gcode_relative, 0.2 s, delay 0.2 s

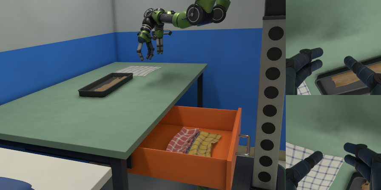R 572 -178 958, 0 0 -100, -43 90 0, 36, tips 0 -27 145, 12 26 147, -12 26 147. L 555 82 959, 0 0 -100, 32 95 0, 36, tips 0 27 145, 12 -26 147, -12 -26 147. Base. Camera -127 1531 1204, 42 -86 -28, -90 -43 -5

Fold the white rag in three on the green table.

T1 G91 G1 X-0.5 Y0.1 Z0.3 A0.0 B0.0 C0.0 S36.1
T2 G91 G1 X-0.5 Y0.1 Z0.3 A0.0 B0.0 C0.0 S36.4
M100 (base) 44.7 -24.7 -0.4
